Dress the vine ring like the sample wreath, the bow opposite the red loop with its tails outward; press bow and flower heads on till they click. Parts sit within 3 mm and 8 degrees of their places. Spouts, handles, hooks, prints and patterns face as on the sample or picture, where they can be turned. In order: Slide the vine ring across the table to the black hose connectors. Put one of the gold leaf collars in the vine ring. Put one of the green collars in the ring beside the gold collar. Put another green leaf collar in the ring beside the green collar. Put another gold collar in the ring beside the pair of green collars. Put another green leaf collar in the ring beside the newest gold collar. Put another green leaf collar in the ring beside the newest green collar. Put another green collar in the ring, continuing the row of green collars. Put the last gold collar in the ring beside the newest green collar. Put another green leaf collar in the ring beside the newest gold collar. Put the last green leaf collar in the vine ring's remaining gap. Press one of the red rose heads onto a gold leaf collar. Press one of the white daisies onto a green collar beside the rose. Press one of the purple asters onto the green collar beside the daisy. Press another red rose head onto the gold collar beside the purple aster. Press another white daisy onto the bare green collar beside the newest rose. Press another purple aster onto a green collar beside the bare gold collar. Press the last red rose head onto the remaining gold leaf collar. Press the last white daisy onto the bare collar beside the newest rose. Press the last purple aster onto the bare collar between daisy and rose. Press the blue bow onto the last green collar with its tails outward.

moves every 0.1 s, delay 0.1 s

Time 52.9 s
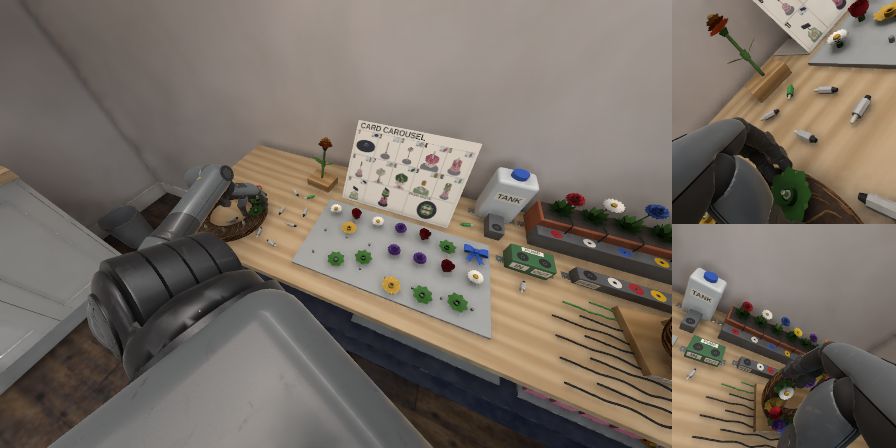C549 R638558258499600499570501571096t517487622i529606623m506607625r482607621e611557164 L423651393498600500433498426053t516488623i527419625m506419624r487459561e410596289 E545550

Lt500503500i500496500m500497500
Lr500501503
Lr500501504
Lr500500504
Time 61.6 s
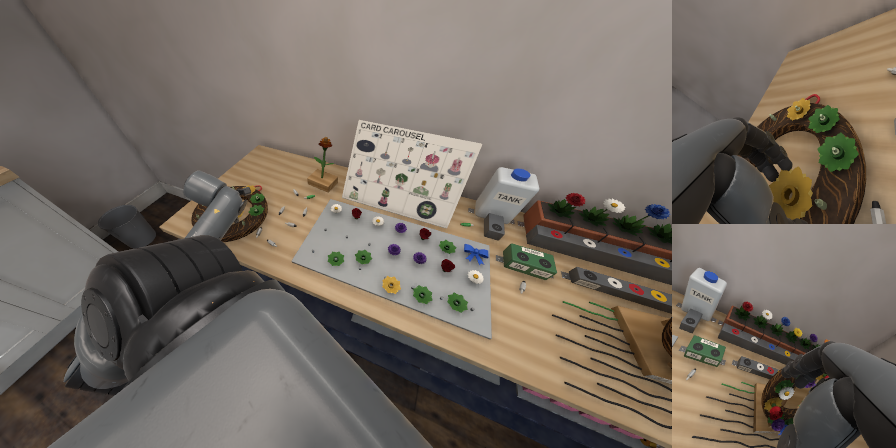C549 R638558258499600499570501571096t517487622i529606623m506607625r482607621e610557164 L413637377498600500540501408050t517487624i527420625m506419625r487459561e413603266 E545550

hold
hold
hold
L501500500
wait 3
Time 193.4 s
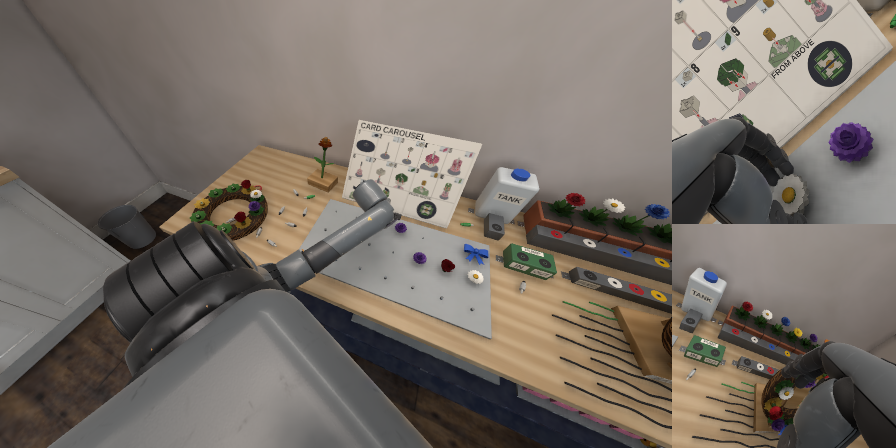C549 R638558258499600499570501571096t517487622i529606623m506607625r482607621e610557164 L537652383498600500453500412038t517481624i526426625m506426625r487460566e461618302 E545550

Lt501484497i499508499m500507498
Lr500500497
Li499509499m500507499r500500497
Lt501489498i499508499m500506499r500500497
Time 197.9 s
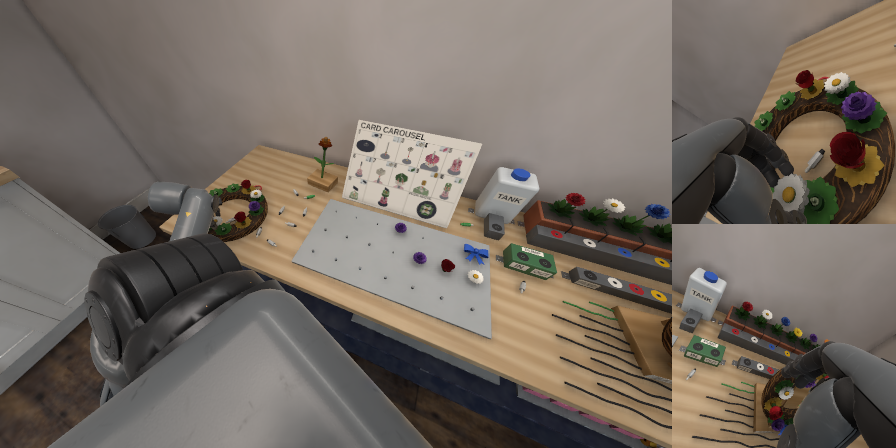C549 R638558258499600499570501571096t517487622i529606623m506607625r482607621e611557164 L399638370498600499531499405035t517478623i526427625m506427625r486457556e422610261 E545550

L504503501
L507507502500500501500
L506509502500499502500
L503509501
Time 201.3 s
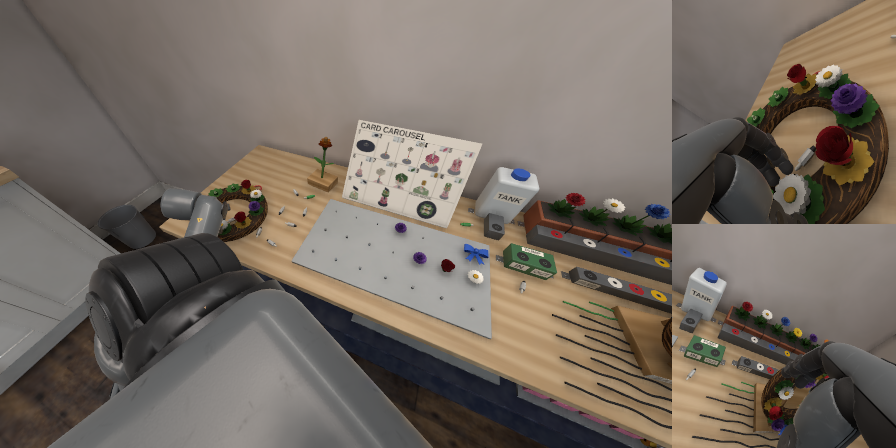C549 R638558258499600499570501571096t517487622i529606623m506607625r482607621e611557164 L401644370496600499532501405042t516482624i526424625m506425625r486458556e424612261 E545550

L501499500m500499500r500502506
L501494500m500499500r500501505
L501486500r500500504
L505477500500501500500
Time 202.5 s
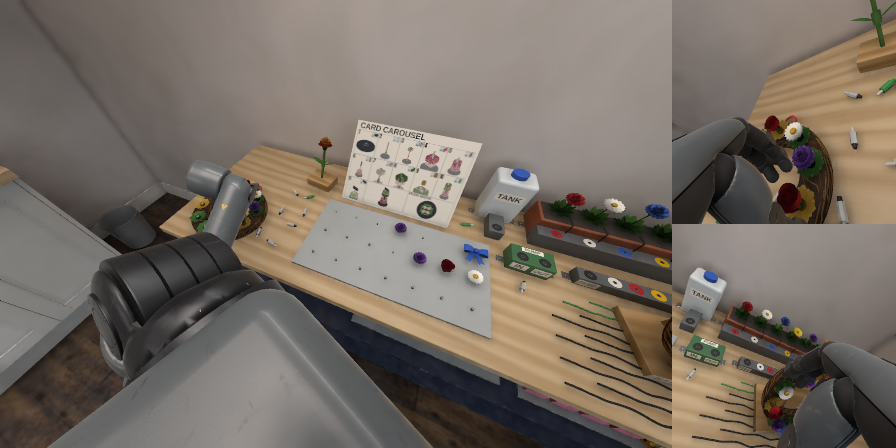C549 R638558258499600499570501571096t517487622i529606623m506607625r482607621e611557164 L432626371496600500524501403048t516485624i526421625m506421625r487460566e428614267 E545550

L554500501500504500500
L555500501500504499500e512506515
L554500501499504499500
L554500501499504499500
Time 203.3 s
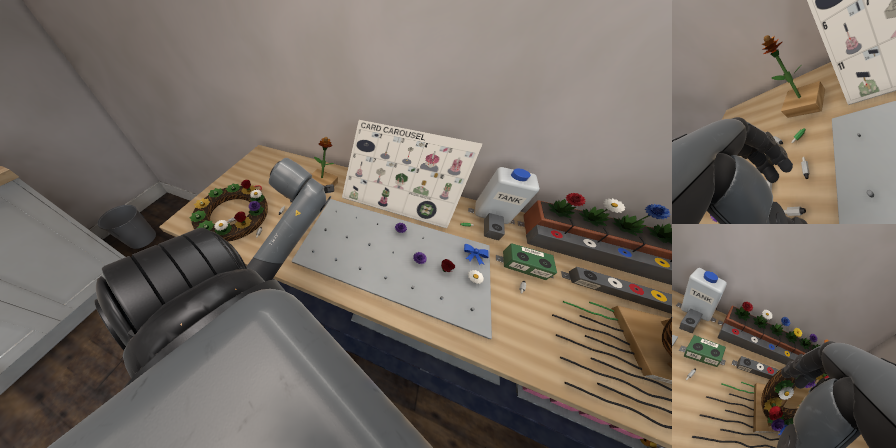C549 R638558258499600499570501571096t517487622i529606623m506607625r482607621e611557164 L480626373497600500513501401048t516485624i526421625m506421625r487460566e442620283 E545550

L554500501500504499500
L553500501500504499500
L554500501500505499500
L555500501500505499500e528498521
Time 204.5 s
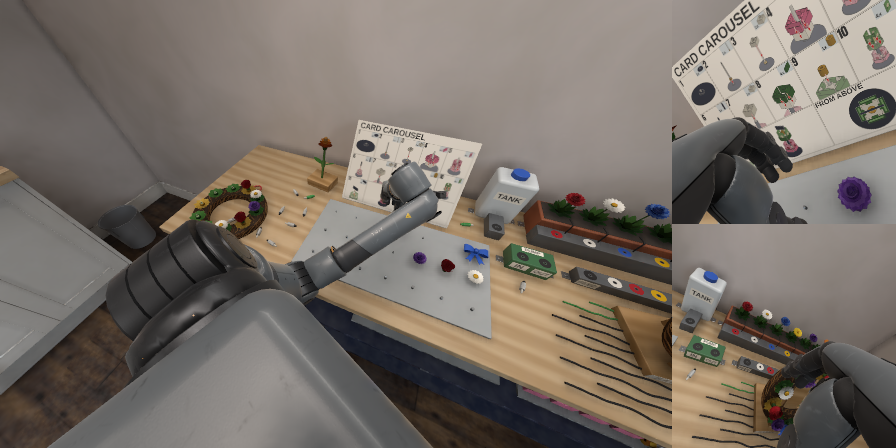C549 R638558258499600499570501571096t517487622i529606623m506607625r482607621e610557164 L547631375498600500496500400048t516485624i526421625m506421625r487460566e478616303 E545550

L517533501e499498505
L508527500500501499500e495500502
L502518501
L500509500
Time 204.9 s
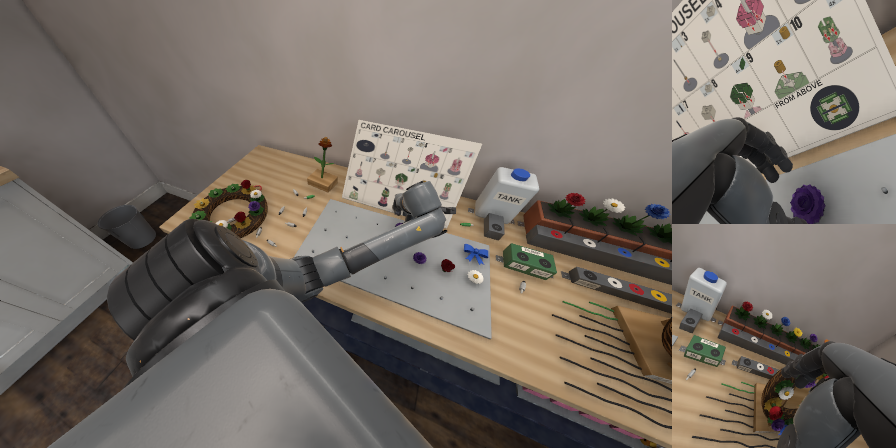C549 R638558258499600499570501571096t517487622i529606623m506607625r482607621e610557164 L557645375498600500493500400048t516485624i526421625m506421625r487460566e479615305 E545550

L499503500
hold
hold
hold
L499506500
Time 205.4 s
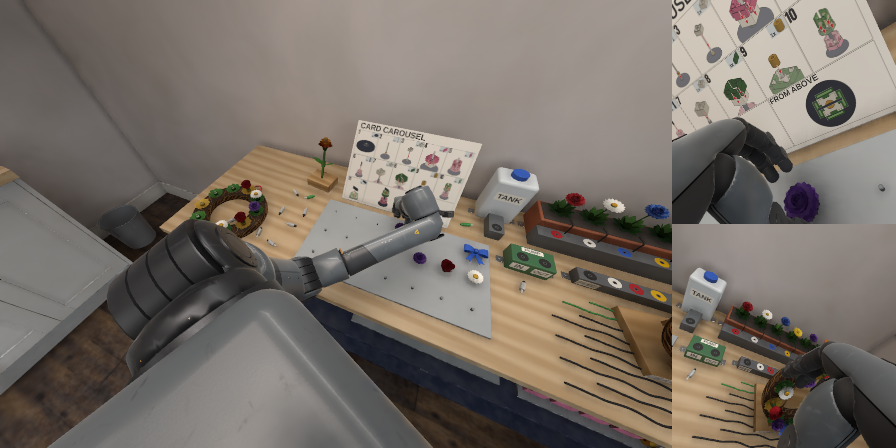C549 R638558258499600499570501571096t517487622i529606623m506607625r482607621e610557164 L557646375498600500493500400048t516485624i526421625m506421625r487460566e479615305 E545550

L499512500
L500515500
L500513500
L500509500
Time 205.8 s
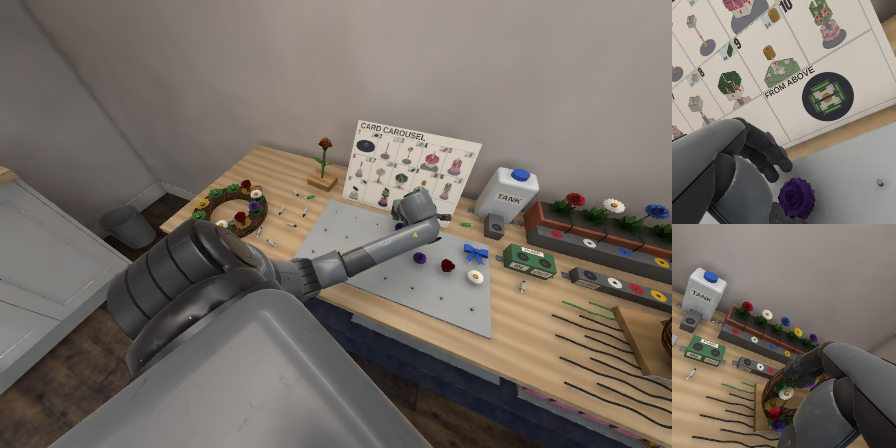C549 R638558258499600499570501571096t517487622i529606623m506607625r482607621e610557164 L556650375498600500493500400048t516485624i526421625m506421625r487460566e479616305 E545550

hold
hold
Lt500497500i500503500m500503500
Lt500491500i499509500m500509500
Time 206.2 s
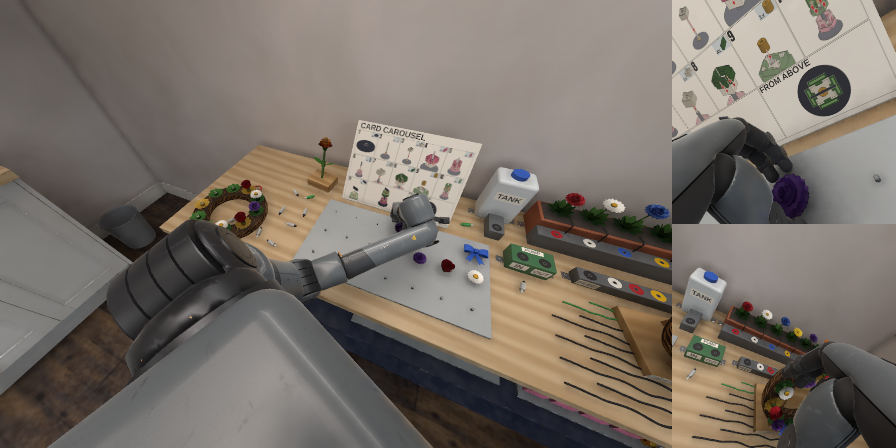C549 R638558258499600499570501571096t517487622i529606623m506607625r482607621e610557164 L556653375498600500493500400047t516485624i526422625m506422625r487460566e479616304 E545550

Lt500497500i500501500m500501500
Lt501492499i500503499m500503499r500499499
Lt501488498i500506499m500504499r500500497
Lt502484497i499508499m500507498
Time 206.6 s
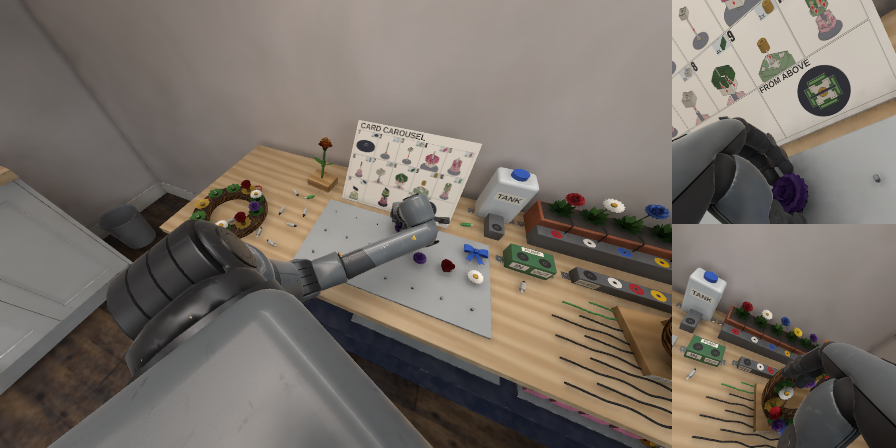C549 R638558258499600499570501571096t517487622i529606623m506607625r482607621e610557164 L556653375498600500493500400037t517479624i526425625m506426624r487460566e479616304 E545550

Lt501486497r500500497
Lt501485497i499509498m500507498r500500497
Lr500500497
Lr500500497
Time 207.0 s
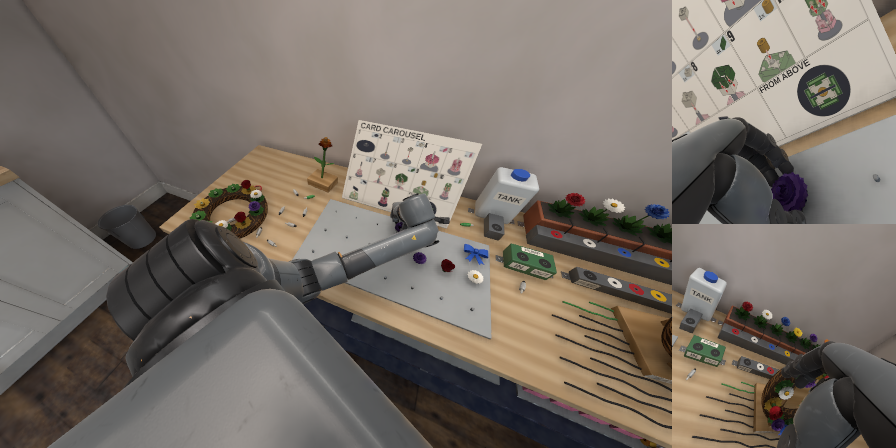C549 R638558258499600499570501571096t517487622i529606623m506607625r482607621e610557164 L556653375498600500493500400035t516478623i526426625m506427624r487460562e479616304 E545550

Lr500500497
L500499500
L500494500
L499487500r500499499
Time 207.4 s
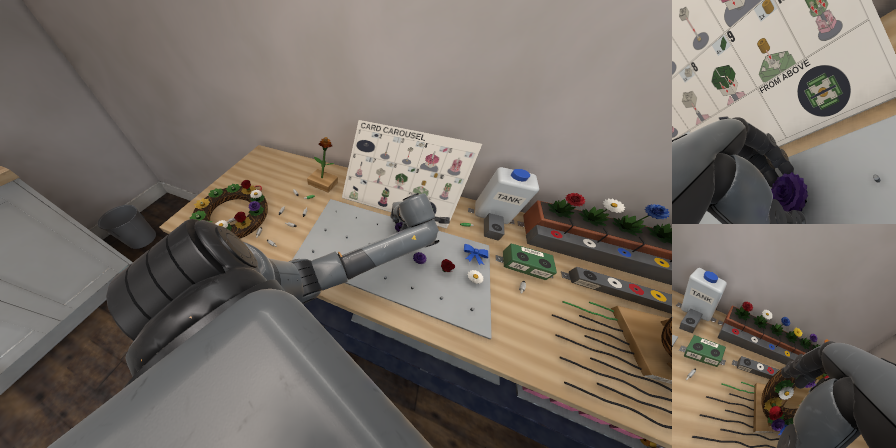C549 R638558258499600499570501571096t517487622i529606623m506607625r482607621e610557164 L556652375498600500493500400035t516478623i526426624m506428624r487460558e479616304 E545550

L497477500
L492469500
L481464501500501500500t502485497r500499499
L469464502
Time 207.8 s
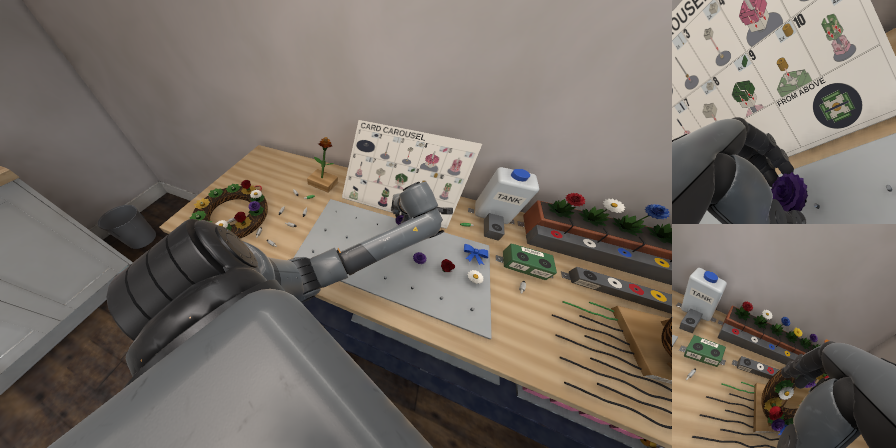C549 R638558258499600499570501571096t517487622i529606623m506607625r482607621e610557164 L554641375499600501493500400035t516478623i526426624m506428624r487459558e478615305 E545550

L459471503e474503501
L453480503e468504498
L450489503
L448494503500501501500
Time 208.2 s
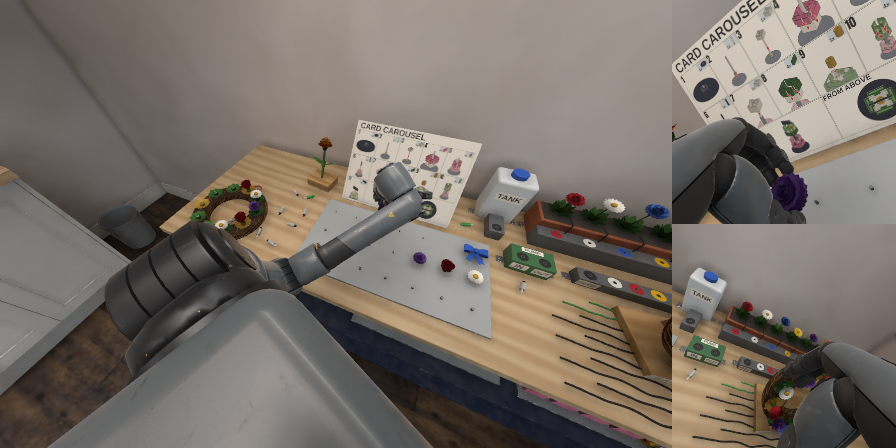C549 R638558258499600499570501571096t517487622i529606623m506607625r482607621e611557164 L536630376499600501492501400035t516478623i526426624m506428624r487458557e468617305 E545550

L447497503
L448499504499501500500
L448500504
L448500504500501500500
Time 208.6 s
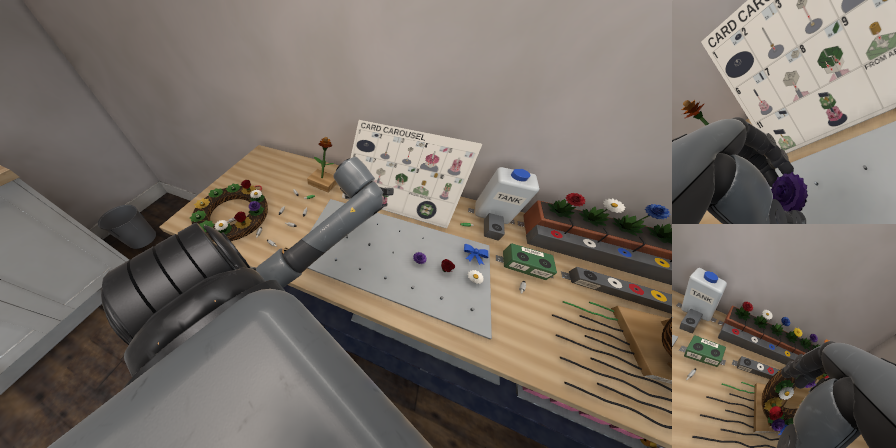C549 R638558258499600499570501571096t517487622i529606623m506607625r482607621e611557164 L513629377499600500491500400035t516478623i526426624m506428624r487458557e452618299 E545550

L448500503
L448500503e468494482
L448500504500500501500
L448500504500501501500
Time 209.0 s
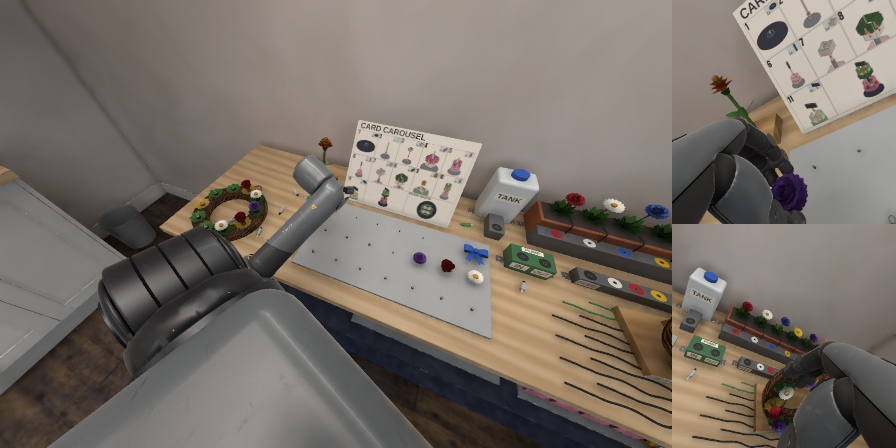C549 R638558258499600499570501571096t517487622i529606623m506607625r482607621e610557164 L487629379499600500490500401035t516478623i526426624m506428624r487458557e435616289 E545550

L447501503
L447500503
L447500503
L448500504500501500500
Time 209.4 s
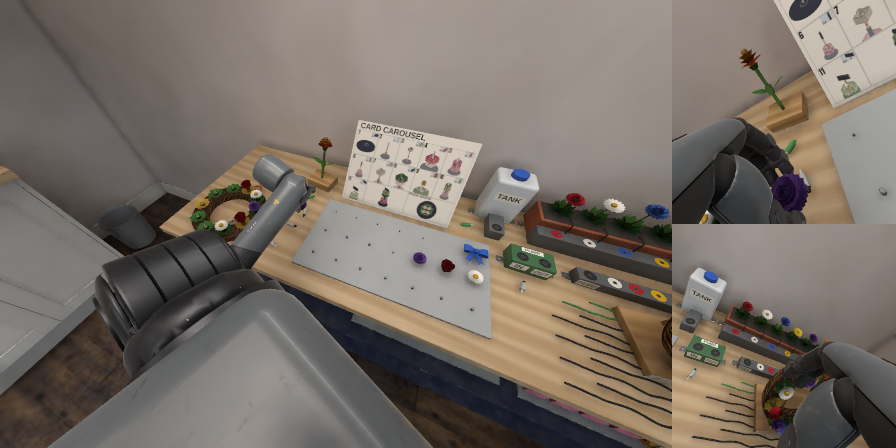C549 R638558258499600499570501571096t517487622i529606623m506607625r482607621e611557164 L467629380498600500489499401035t516478623i526426624m506428624r487458557e428613283 E545550

L448500504
L448500504
L448500503500501501500
L448500503
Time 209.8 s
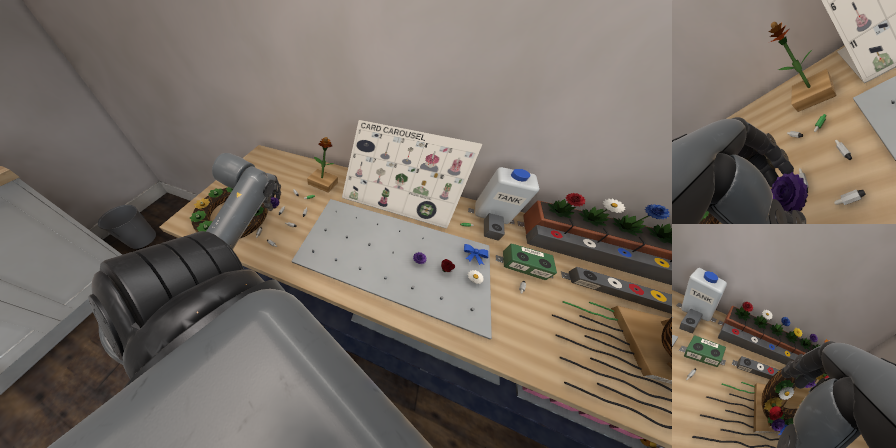C549 R638558258499600499570501571096t517487622i529606623m506607625r482607621e611557164 L441629382498600499487499401035t516478623i526426624m506428624r487458557e419608275 E545550

L448500504
L448500504500500500500
L447500503500501500500
L447499503
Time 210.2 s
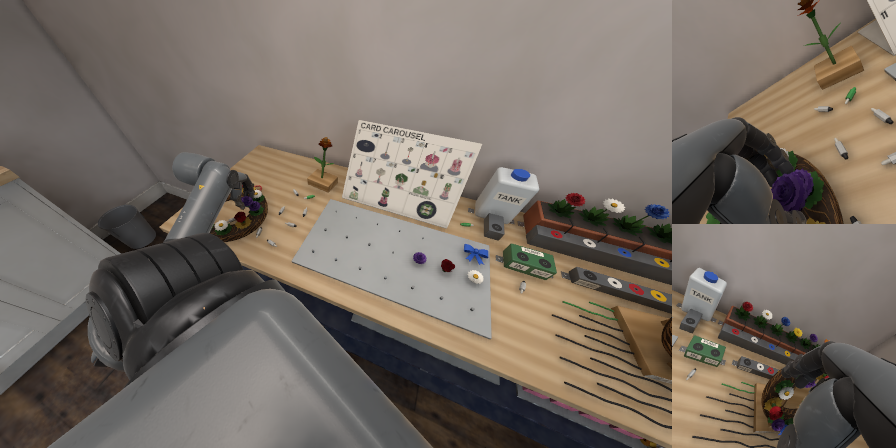C549 R638558258499600499570501571096t517487622i529606623m506607625r482607621e610557164 L418629383498600499486499401035t516478623i526426624m506428624r487458557e413603274 E545550

L447500503
L449500504
L448501504
L448503504501501501500
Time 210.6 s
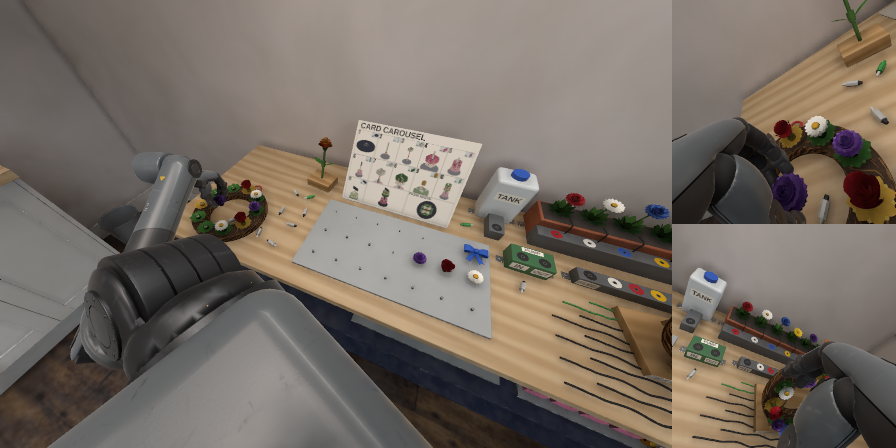C549 R638558258499600499570501571096t517487622i529606623m506607625r482607621e610557164 L395629384498600499486498401035t516478623i526426624m506428624r487458557e408598276 E545550

L449506504
L451509503
L460514503500500500500
L470518502
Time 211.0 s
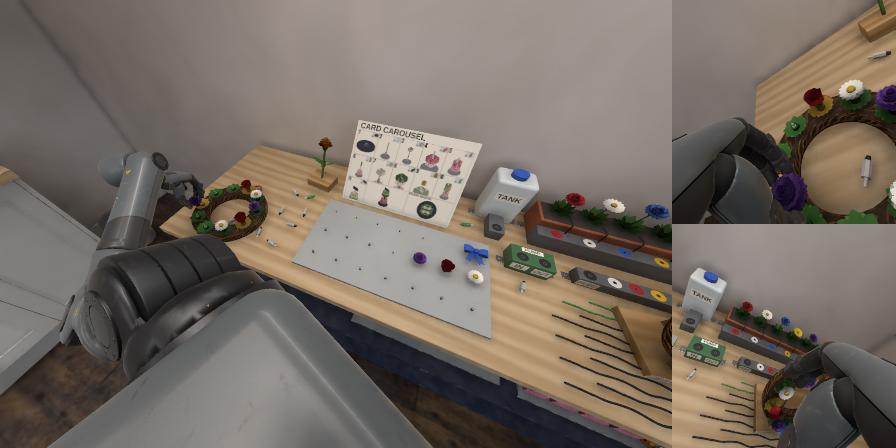C549 R638558258499600499570501571096t517487622i529606623m506607625r482607621e611557164 L376632385498600499484499401035t516478623i526426624m506428624r487458557e406594281 E545550

L482517501
L493513501
L498508500
hold
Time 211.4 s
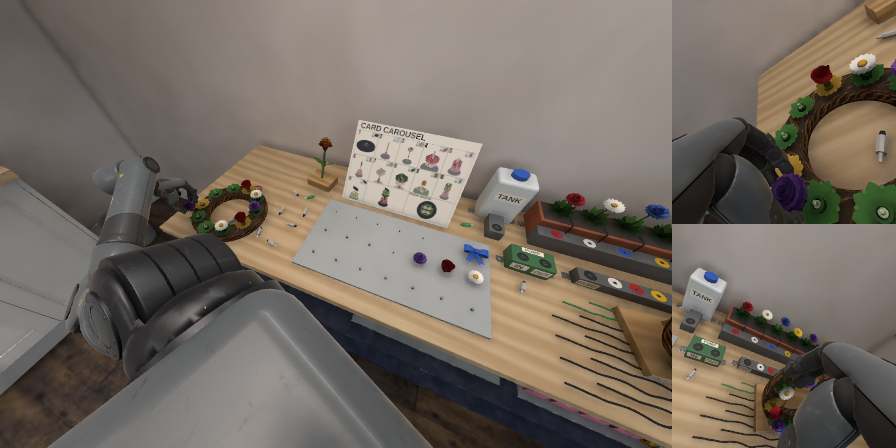C549 R638558258499600499570501571096t517487622i529606623m506607625r482607621e611557164 L370638386498600499484499401035t516478623i526426624m506428624r487458557e406593285 E545550

hold
hold
L504503498
L507506497500500501500
L506508497
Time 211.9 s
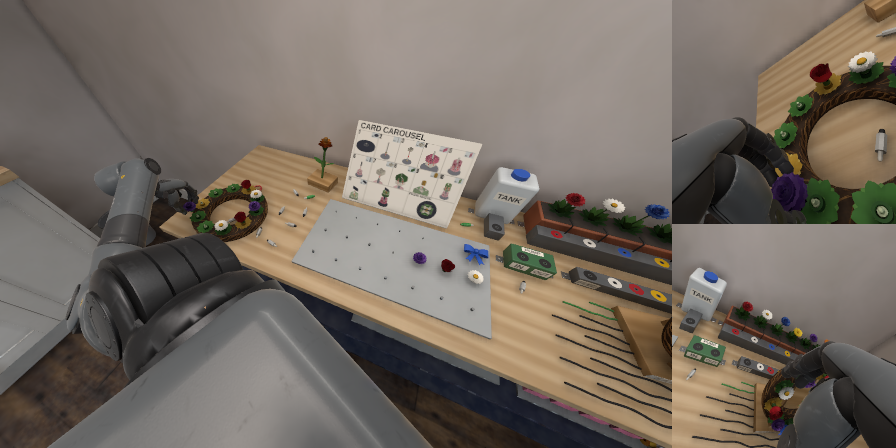C549 R638558258499600499570501571096t517487622i529606623m506607625r482607621e611557164 L371640385498600499484498401035t516478623i526426624m506428624r487458557e406594283 E545550

L504508498
L502508499
L500506500
L500503501
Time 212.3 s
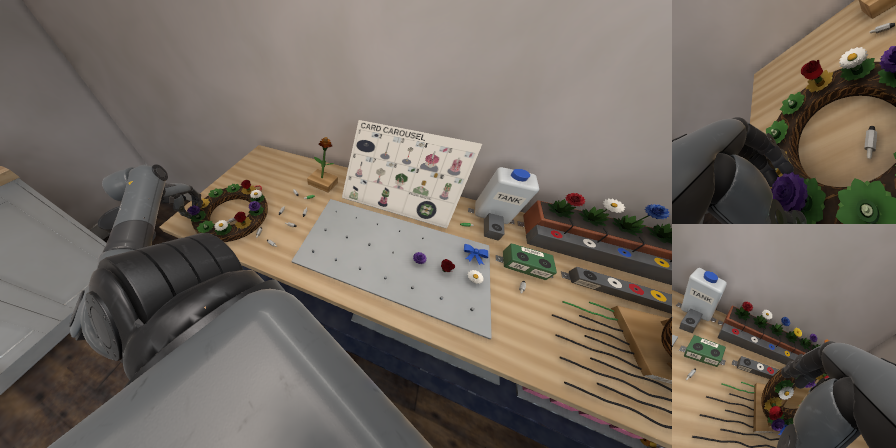C549 R638558258499600499570501571096t517487622i529606623m506607625r482607621e610557164 L372643385497600499484498401035t516478623i526426624m506428624r487458557e407595283 E545550

hold
hold
L500503500t503481495i499510498m500508498r500499500
L500505500t504471491i499515497m500513496
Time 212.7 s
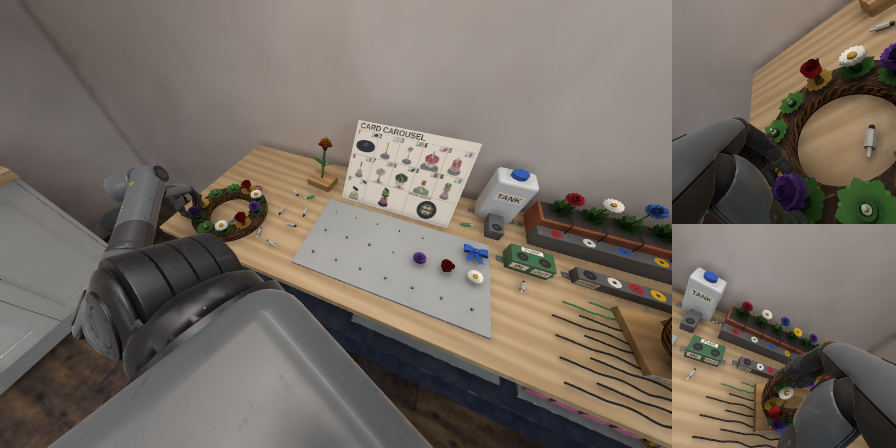C549 R638558258499600499570501571096t517487622i529606623m506607625r482607621e610557164 L372643385497600499484499401035t516478623i526427624m506428624r487458557e407595283 E545550

L500507500t504469490i499516497m500514496
L500508500499500500500t504469489i499517496m500515495
L500509500t504469490
L500510500t504471490
